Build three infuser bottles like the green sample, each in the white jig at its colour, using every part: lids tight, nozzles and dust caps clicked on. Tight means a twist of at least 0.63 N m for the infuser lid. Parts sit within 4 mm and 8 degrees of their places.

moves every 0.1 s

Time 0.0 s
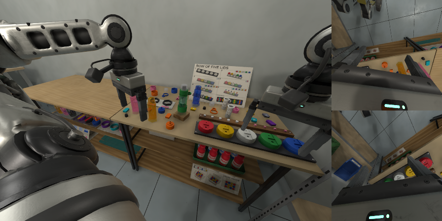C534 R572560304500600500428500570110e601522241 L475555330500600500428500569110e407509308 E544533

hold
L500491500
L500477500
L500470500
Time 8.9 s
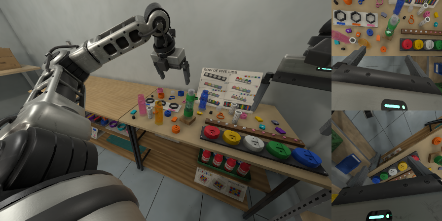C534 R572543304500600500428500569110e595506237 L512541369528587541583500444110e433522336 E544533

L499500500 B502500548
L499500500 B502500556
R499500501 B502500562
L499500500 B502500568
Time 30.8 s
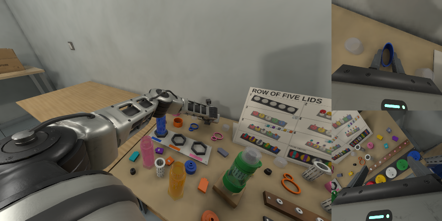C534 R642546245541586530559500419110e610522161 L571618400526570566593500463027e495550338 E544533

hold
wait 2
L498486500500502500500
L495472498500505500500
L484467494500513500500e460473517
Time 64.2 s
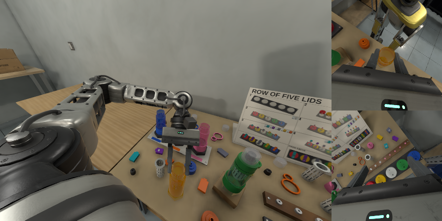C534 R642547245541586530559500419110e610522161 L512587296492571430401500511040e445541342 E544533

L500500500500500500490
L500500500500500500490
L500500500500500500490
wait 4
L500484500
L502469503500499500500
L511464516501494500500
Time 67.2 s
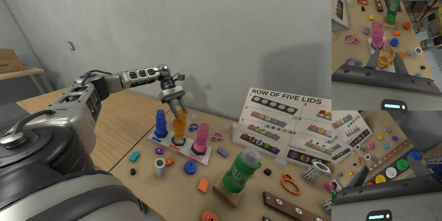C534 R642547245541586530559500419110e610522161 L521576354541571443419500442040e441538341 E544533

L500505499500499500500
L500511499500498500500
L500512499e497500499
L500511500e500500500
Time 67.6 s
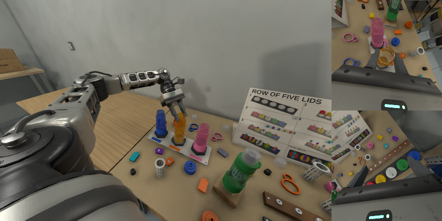C534 R642547245541586530559500419110e610522161 L521580353542571444420500440040e440539341 E544533

L500511500e500501500
L499513500
L500508500
hold
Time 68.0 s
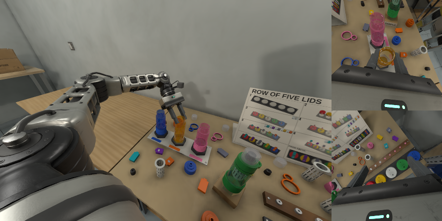C534 R642547245541586530559500419110e610522161 L521584353542571443420500440040e440540341 E544533

hold
L500501500500500500518
hold
L500500500
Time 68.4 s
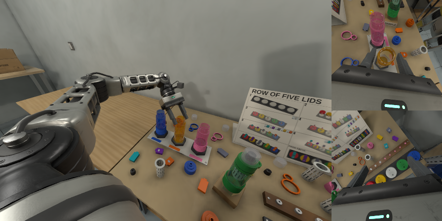C534 R642547245541586530559500419110e610522161 L521584353542571443420500440058e440540341 E544533

hold
hold
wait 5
L494486508
L490476519500497500500
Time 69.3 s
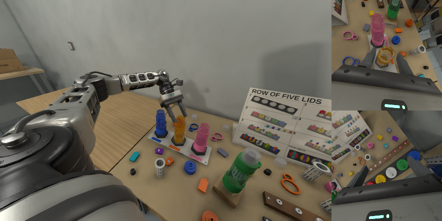C534 R642547245541586530559500419110e610522161 L519580356543571444420500440058e440539341 E544533

L498486537500484500500
L508505552500470500523
L512522559500465500500
L511533557500466500500
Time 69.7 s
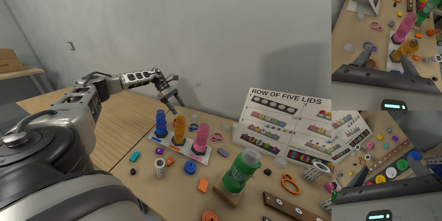C534 R642547245541586530559500419110e610522161 L522584378562571466452500412081e441540341 E544533

L508546545500472500500
L505553532500480500500
L503549518501489500500
L501538507
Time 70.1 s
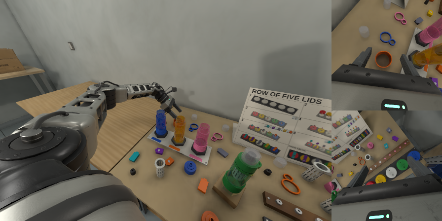C534 R642547245541586530559500419110e610522161 L523604390569571482475500403081e445547342 E544533

L500521501e505504501
L501507500500499500500e502499501
hold
hold
hold
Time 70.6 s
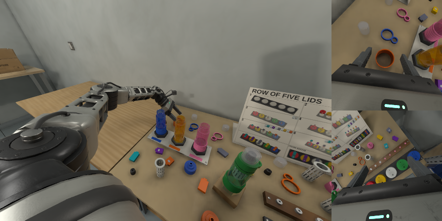C534 R642547245541586530559500419110e610522161 L524607390569571483476500403081e447548342 E544533

hold
hold
L499511500
L499522500
L499526500
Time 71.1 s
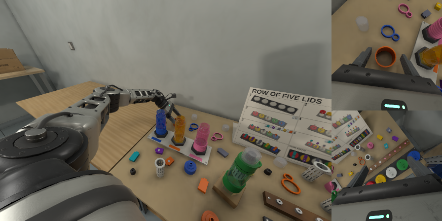C534 R642547245541586530559500419110e610522161 L523613390569571483476500403081e448550342 E544533

L499523500
L500513500
hold
L500501500
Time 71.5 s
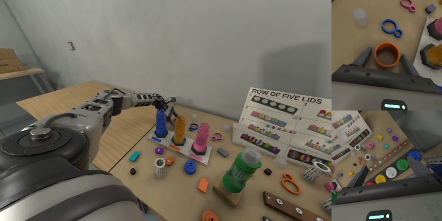C534 R642547245541586530559500419110e610522161 L523618390569570483476500403081e450553342 E544533

L500501500500500501460
L500500500500500500460
L500499500500500500460
L499500500500500500490
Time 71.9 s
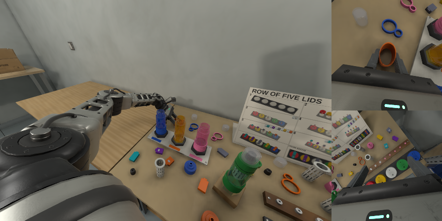C534 R642547245541586530559500419110e610522161 L523618390569571483476500403039e450553342 E544533

L500500500500500500461
hold
hold
hold
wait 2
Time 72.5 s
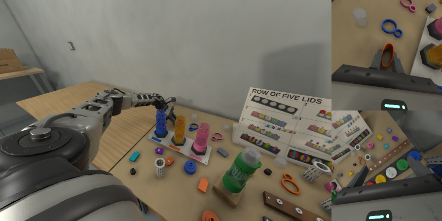C534 R642547245541586530559500419110e610522161 L523618390569571483476500403026e450553342 E544533

L500485500
L500468500
L501453499500499500500
L503446496500498500500
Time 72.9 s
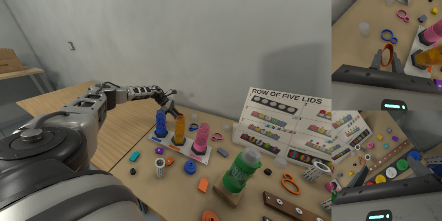C534 R642547245541586530559500419110e610522161 L523603390569571484477500403026e446548342 E544533

L507444492500495500500
L511446487500490500500
L517455480500485500500
L520465474499481500500
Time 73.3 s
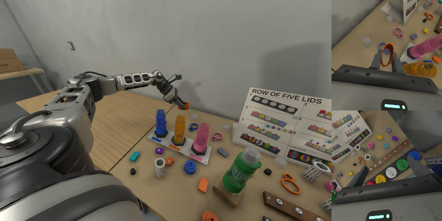C534 R642547245541586530559500419110e610522161 L529581383570571497495501400026e436539340 E544533

L517474470499478500500e482486491
L511479469499477500500
L501480468499476499500
L491481467499475499500
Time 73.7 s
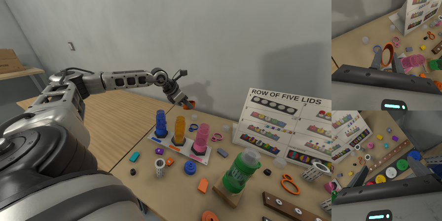C534 R642548245541587530559500419110e610522161 L532572369567571521530500405026e428535335 E544533

L480481467500474500500
L473484469500475500500
L476496476499480500500
L483508485499487500500
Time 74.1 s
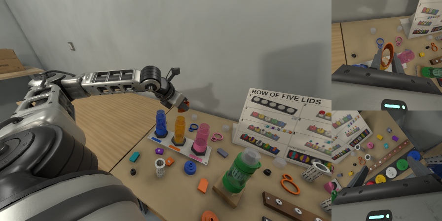C534 R642547245541586530559500419110e610522161 L522568357557570542559500419026e420535330 E544533

L492510493499493501500
L497505497
L500501499
hold
hold
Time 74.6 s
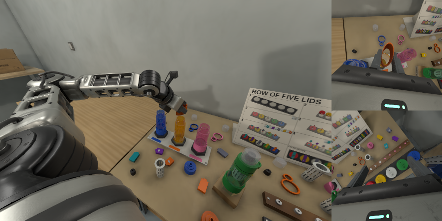C534 R642547245541586530559500419110e610522161 L521570356555571544562500422026e419536329 E544533

hold
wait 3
L500508500
L499516500
L499517500
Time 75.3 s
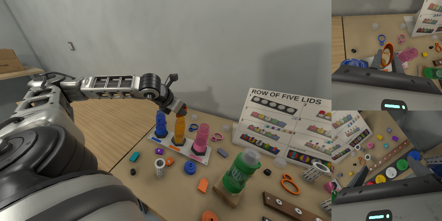C534 R642547245541586530559500419110e610522161 L521573356555571544562500422026e419536329 E544533

L499513499500500500520
L500508499
hold
hold
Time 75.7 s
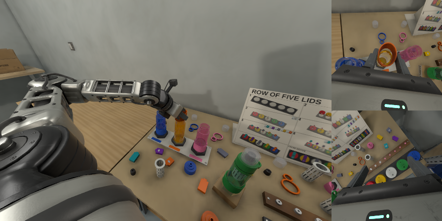C534 R642547245541586530559500419110e610522161 L521577356555571544562500422046e418537329 E544533

L500500500
L500506500
L500512500
L500509500
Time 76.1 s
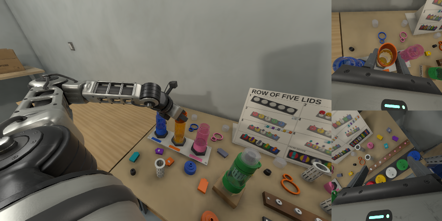C534 R642547245541586530559500419110e610522161 L521580356555571544562500422047e419537329 E544533

hold
L500500500
hold
hold
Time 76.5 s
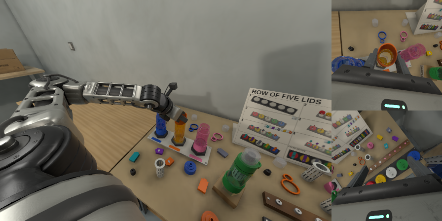C534 R642547245541586530559500419110e610522161 L521581356555571544562500422048e419537329 E544533

hold
hold
hold
hold
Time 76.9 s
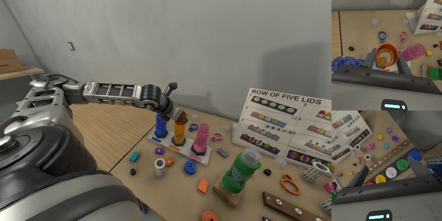C534 R642547245541586530559500419110e610522161 L521581356555571544562500422055e419537329 E544533

hold
L500504500
L500509500
L501511500
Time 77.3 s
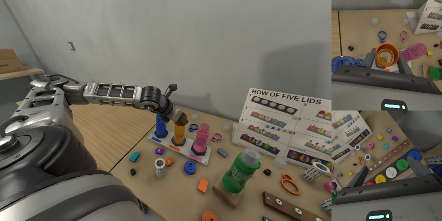C534 R642547245541586530559500419110e610522161 L521582356555571544562500422057e419537329 E544533

L500510499
L500506499
L499506499500500500500
L500506500
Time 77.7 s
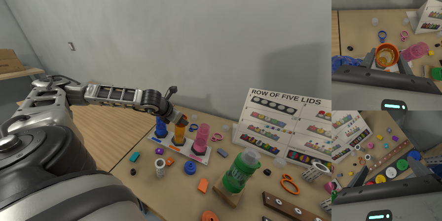C534 R642548245541586530559500419110e610522161 L521584356555570545562501422058e419538330 E544533

hold
hold
L500498500
L499492500
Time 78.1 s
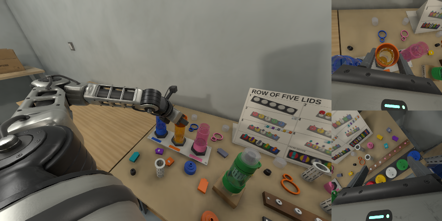C534 R642548245541586530559500419110e610522161 L521583356555571544562500422058e419538329 E544533

L500493501
L500500500
hold
hold
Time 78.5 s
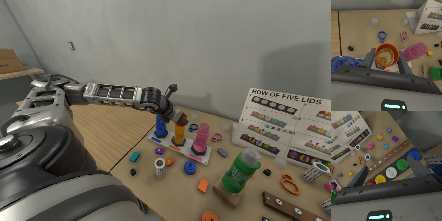C534 R642547245541586530559500419110e610522161 L521582356555571544562500422058e419538329 E544533

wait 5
L500501500
L500502500
L500506500
L500509500
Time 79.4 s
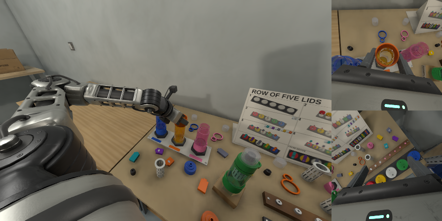C534 R642547245541586530559500419110e610522161 L521584356555571544562500422058e419538329 E544533

L500506500
hold
hold
L500513500
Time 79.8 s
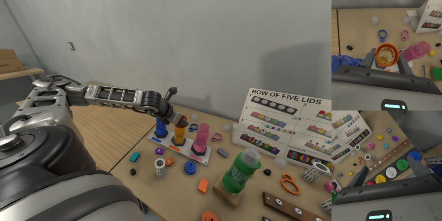C534 R642547245541586530559500419110e610522161 L521585356555571544562500422058e419538330 E544533

L500526500
L500535500
L500537500
L500534500
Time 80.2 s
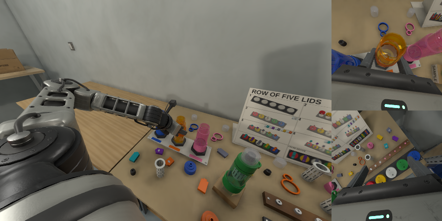C534 R642547245541586530559500419110e610522161 L521601356555571544562500422058e421540331 E544533

L499528500e508503506
L499522499
L500515500
L500509500
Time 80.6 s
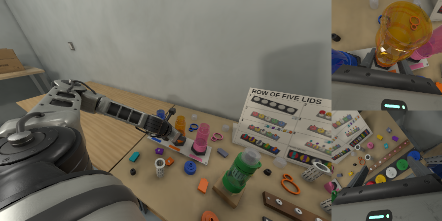C534 R642547245541586530559500419110e610522161 L521609356555571544562500422058e424541333 E544533

L500502500500500500520
L500500500
hold
hold
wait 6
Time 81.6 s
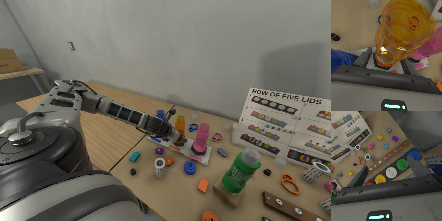C534 R642547245541586530559500419110e610522161 L521609356555571544562500422078e425541333 E544533

L500482500
L501462501
L503448503499500501500
L509444507498500502496
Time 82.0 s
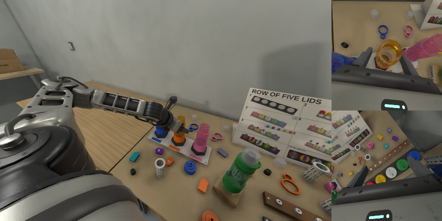C534 R642547245541586530559500419110e610522161 L522592357555571544562500422078e421539331 E544533

L521455516496500505500
Re500500500 L533472524494500508500e542483524
L542495528492500510500
L547514528492500510500
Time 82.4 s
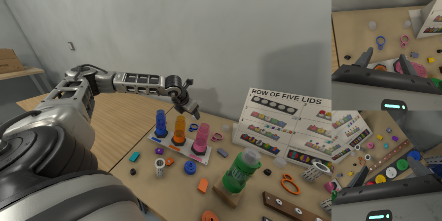C534 R642547245541586530559500419110e610522161 L537583368545582536562500422074e437533340 E544533

L550524520492500511500
L553526511492499511500
L555527499491499511500
L555528490492500511500
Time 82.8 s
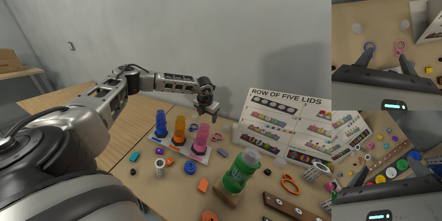C534 R642547245541586529559500419110e610522161 L561594371530592524562500422074e469533345 E544533

L552533485493500510500
L546538485494500508500
L530539490496500505500
L514535495498499502500
